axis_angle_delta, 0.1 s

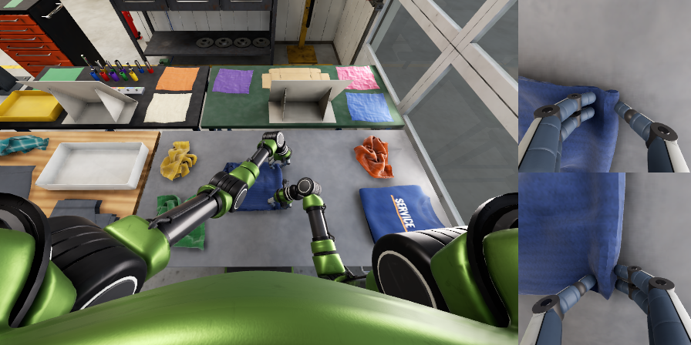R 372 -92 822, 0 14 -99, -2 -99 -14, 25, tips 0 -21 145, 12 21 147, -12 21 146. L 594 -100 821, 0 14 -99, 3 -99 -14, 27, tips 0 22 146, 12 -21 146, -12 -21 146. Base. Head 0 62. Camera 97 -1 1683, 47 0 -88, 0 -100 0

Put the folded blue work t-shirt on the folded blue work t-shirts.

right position: 0.0 0.4 -0.1; gripper: 1.6; thumb: 0.0 0.5 0.0; index: 0.0 -0.6 0.0; middle: 0.0 -0.5 0.0
left position: -0.1 0.5 -0.3; rotation: -0.71 0.68 -0.17 0.2; gripper: 1.7; thumb: 0.0 -0.6 -0.1; index: 0.0 0.5 0.0; middle: 0.0 0.5 0.0
base: 0.0 0.0 0.0
head: 0.2 0.0
